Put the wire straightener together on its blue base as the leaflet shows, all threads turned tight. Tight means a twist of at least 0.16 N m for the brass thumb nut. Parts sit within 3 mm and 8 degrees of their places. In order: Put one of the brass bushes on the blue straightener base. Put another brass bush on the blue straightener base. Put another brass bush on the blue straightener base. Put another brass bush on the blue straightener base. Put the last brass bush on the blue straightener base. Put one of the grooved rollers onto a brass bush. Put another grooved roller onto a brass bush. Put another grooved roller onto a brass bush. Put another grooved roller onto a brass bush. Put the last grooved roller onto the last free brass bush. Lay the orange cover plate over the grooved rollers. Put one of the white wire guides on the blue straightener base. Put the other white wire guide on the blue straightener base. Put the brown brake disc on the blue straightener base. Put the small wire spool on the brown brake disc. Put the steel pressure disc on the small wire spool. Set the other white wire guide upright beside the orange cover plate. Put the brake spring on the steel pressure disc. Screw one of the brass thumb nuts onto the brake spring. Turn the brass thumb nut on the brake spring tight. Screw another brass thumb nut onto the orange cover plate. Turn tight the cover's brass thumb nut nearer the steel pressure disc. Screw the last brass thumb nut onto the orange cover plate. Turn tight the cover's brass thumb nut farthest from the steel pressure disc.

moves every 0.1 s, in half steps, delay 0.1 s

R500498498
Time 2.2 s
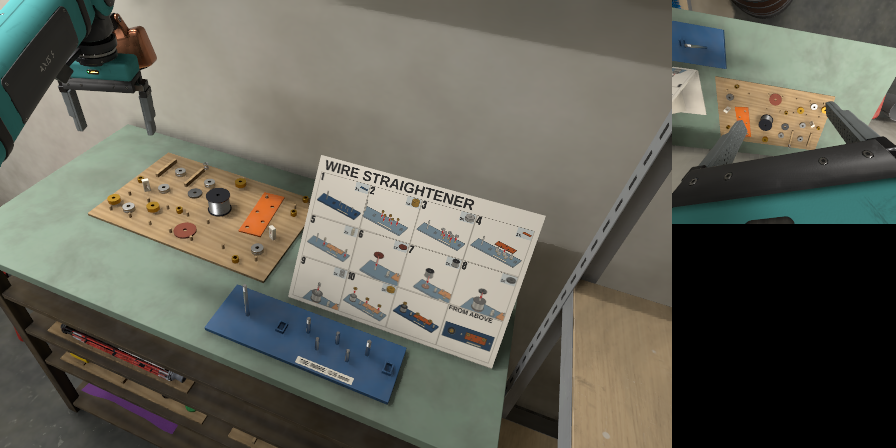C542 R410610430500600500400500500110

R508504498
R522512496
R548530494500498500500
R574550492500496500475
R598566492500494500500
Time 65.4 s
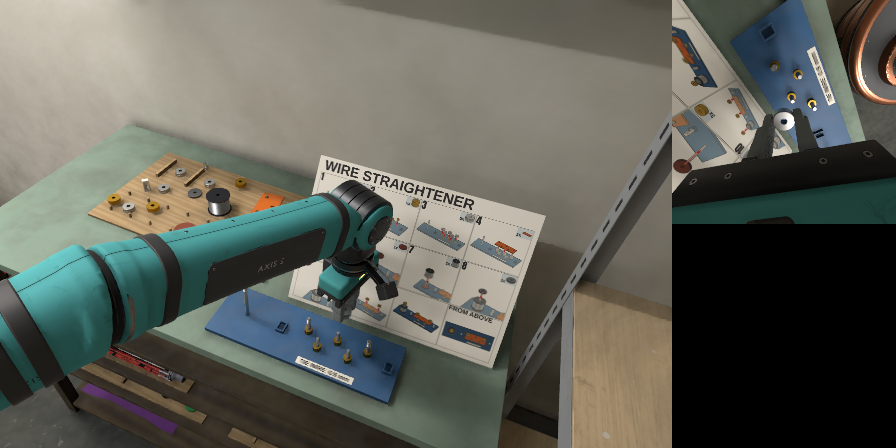C542 R517668378499600501439500421026

R559530452
R537532469
R516524485
R507512492
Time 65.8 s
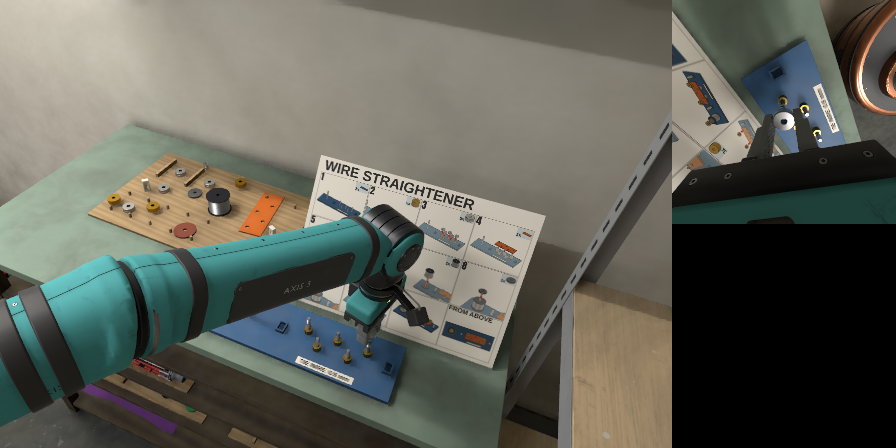C542 R526672371500600500440500420026

hold
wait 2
R499498498
R499500498
R499502498
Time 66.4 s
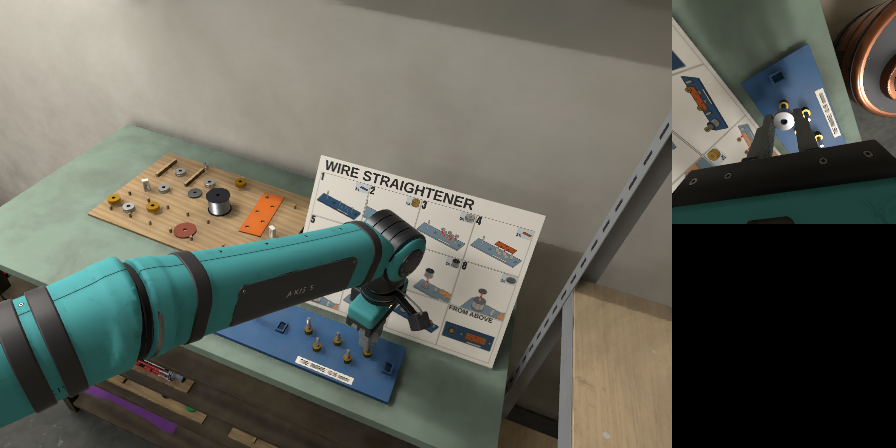C542 R527674370500600500440500420026

R499506498
R499508498
R499512498
R499512498
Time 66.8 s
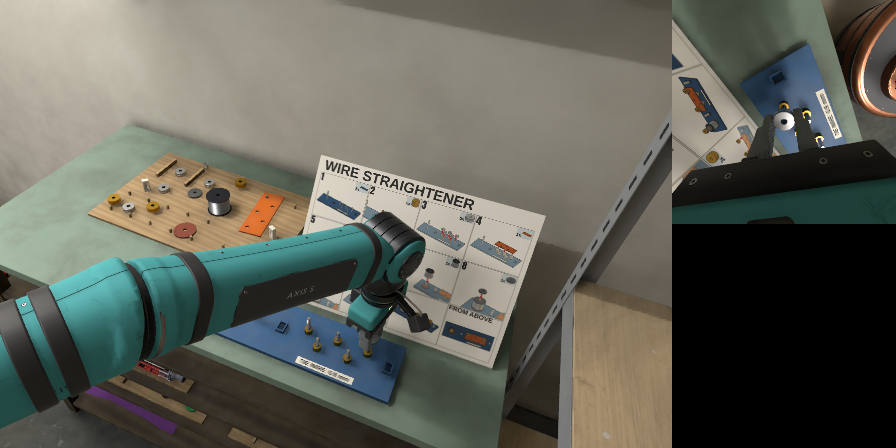C542 R527675370500600500440500420026

R499512498
R497512500
R497512500
R497512500
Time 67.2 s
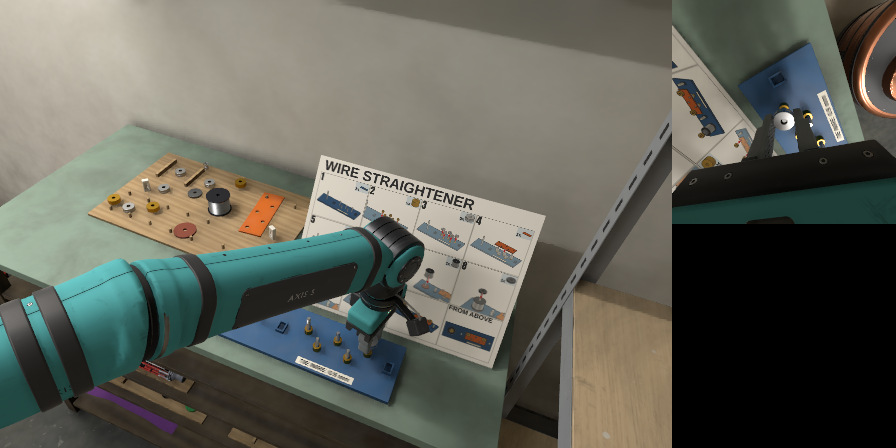C542 R527677370500600500440500420026

R499512498
R499512498
R499514498
R499514498
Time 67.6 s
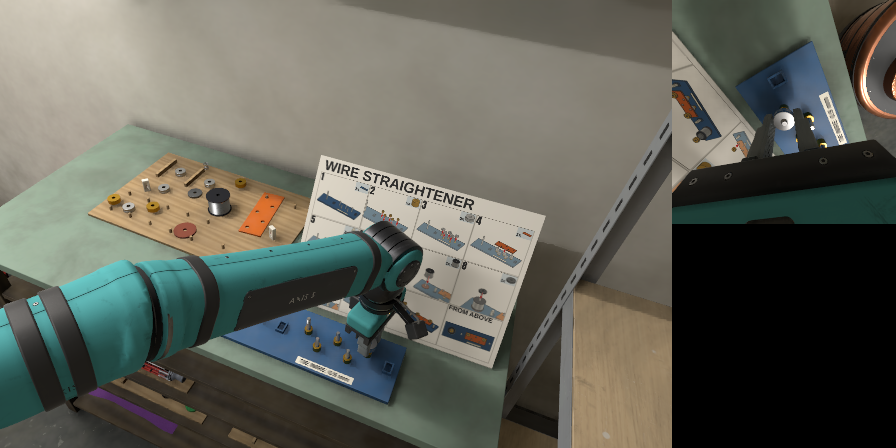C542 R527680371500600500440500420026

R499514498
R499512498
R499510498
R499506498
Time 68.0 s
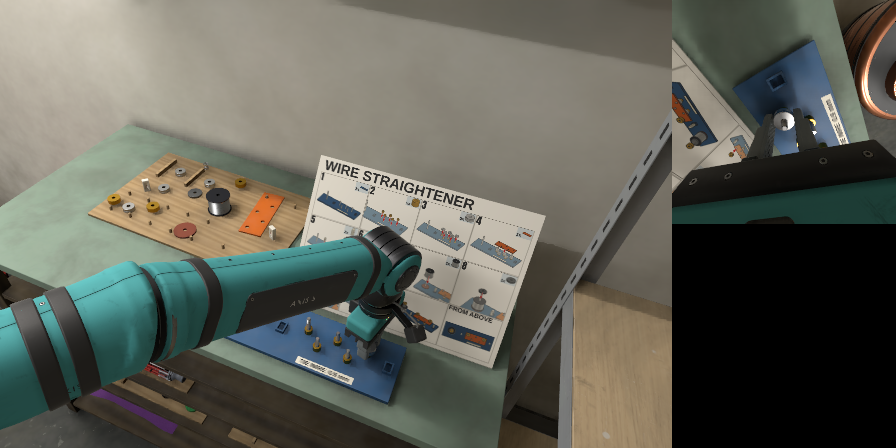C542 R527682371500600500440500420026

hold
R499500498500500500510
R499498498500500500509
hold
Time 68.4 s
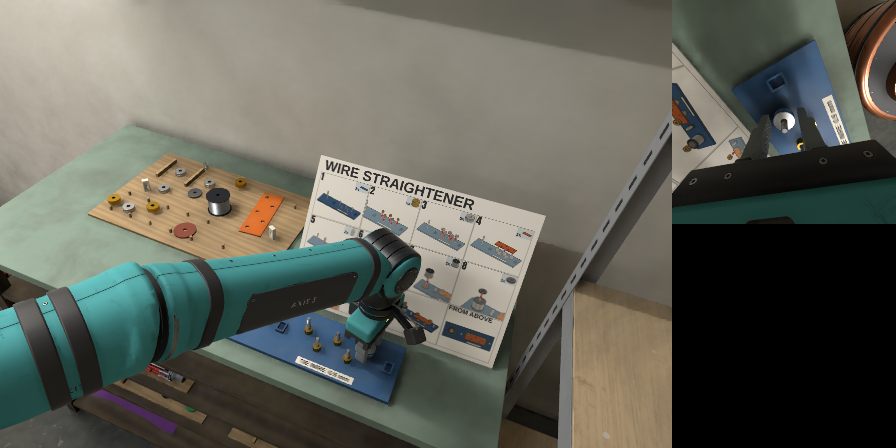C542 R527683371500600500440500420036

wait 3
R498472497
R493450500
R475434514
R450436530
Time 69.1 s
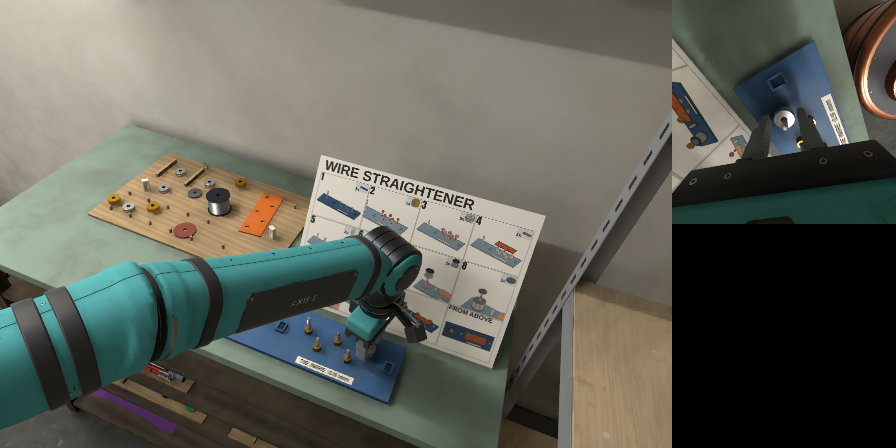C542 R527681371500600500440500420035

R420450551
R395464567
R381480578
R372490582500498500503
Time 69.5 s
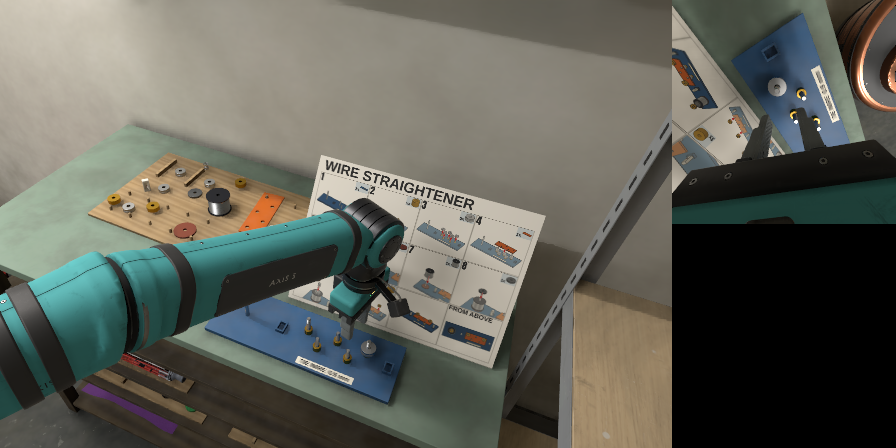C542 R517672377500600500439500420035

R368498585
R367500586
R368502587
R369502585
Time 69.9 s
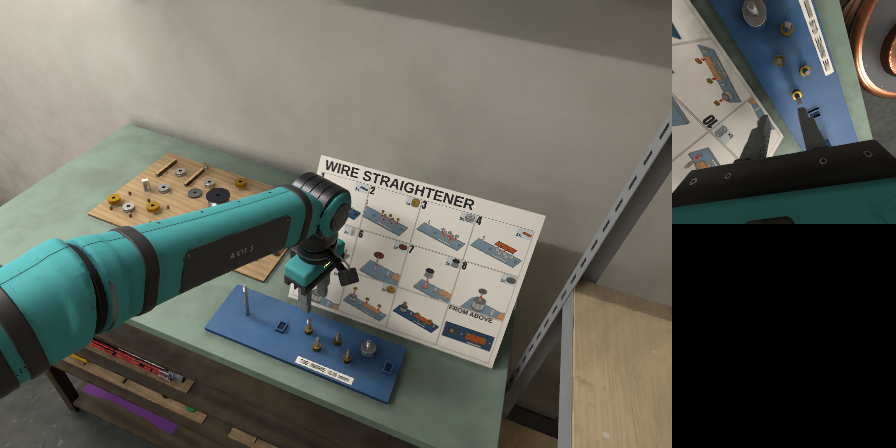C542 R498672390501600499440500420038

R367502586
R367502586501500502504
R367502586
R367504586
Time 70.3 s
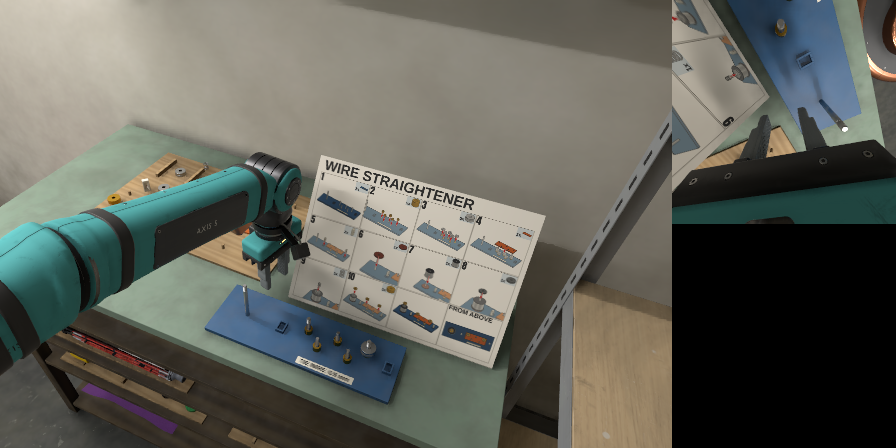C542 R479672403501600499440500420043

R367504586
R367504586
R367504586
R367504586
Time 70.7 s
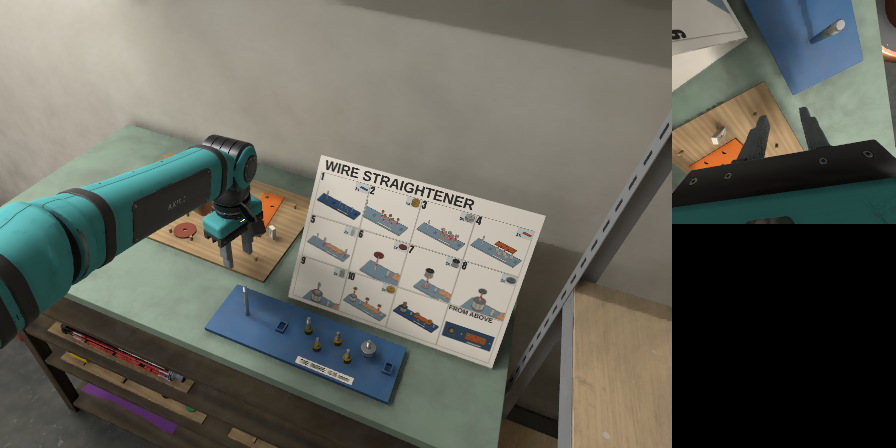C542 R459673417501600499440500420042

R367504586
R369504585
R367504586
R367504586
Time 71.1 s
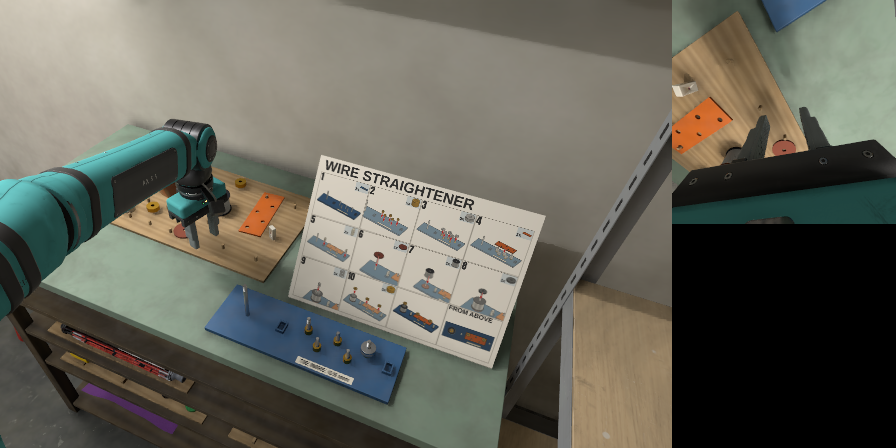C542 R439674430501600499440500420042

R368504588
R368504588
R368504588
R368504588
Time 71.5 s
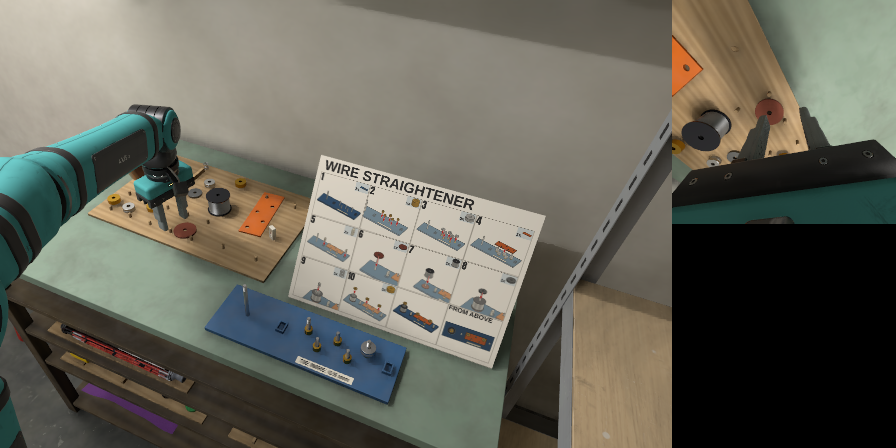C542 R419674443501600499440500420042

R372508586
R378514581
R391520571
R409524558
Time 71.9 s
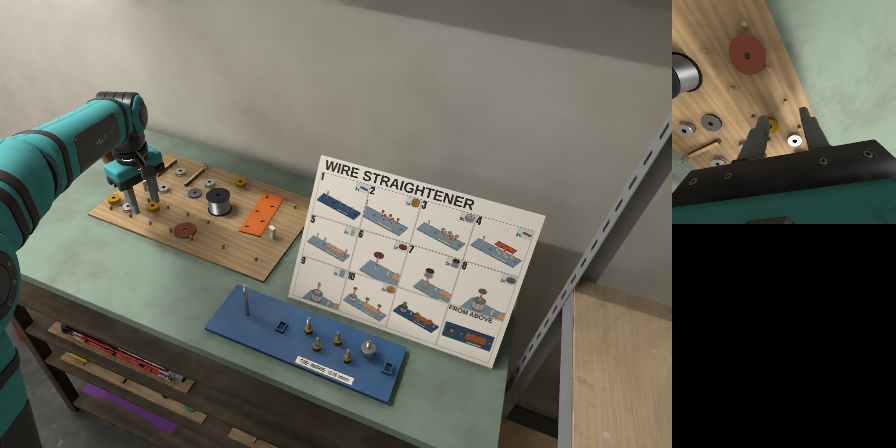C542 R400675456501600499440500420042

R435526541
R459526525
R480518513
hold
